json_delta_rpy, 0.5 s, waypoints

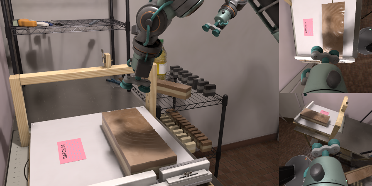R 438 21 383, 34 73 -59, 93 -17 33, 40. L 464 550 302, 33 -8 -94, -79 -57 -22, 40. Camera 119 1100 537, 48 -80 -36, -86 -52 0

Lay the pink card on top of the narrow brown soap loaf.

{"right": {"position": {"x": 0.1, "y": -0.2, "z": 0.1}}, "left": {"position": {"x": 77.6, "y": 23.9, "z": -62.2}, "rotation": {"roll": 20.3, "pitch": 8.0, "yaw": -23.3}}}
